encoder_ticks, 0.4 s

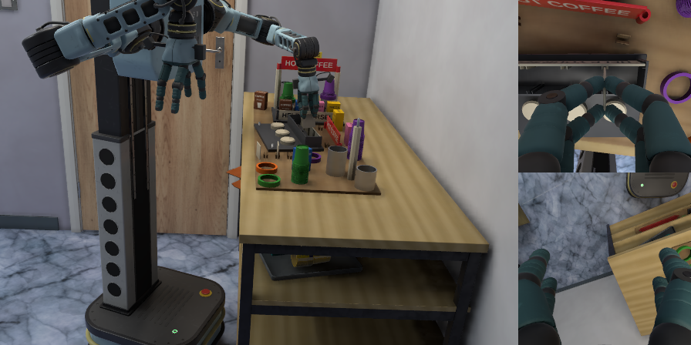R joints -47 80 73 124 99 -115 -63, 319 -411 308, 0 0 -100, 0 100 0, 112, tips 19 -66 131, 19 66 131, -19 66 131, -19 -66 131. L joints 56 64 -66 117 -113 89 -10, 437 270 118, 11 7 -99, 50 -86 0, 0, tips 19 7 131, 19 -7 131, -19 -7 131, -19 7 131. Torso joints 777. Base. Camera 857 -1428 619, -30 87 -39, 94 35 6
1517,2959,2880,3458,3177,737,1335,112,19,-66,131,19,66,131,-19,66,131,-19,-66,131,2687,2778,1293,3383,759,3060,1939,0,19,7,131,19,-7,131,-19,-7,131,-19,7,131,777,0,0,2048

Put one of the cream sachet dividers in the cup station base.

1517,2959,2880,3458,3177,737,1335,112,19,-66,131,19,66,131,-19,66,131,-19,-66,131,2677,2773,1286,3374,751,3049,1938,0,19,-3,126,19,8,122,-19,7,124,-19,-8,123,777,0,0,2048
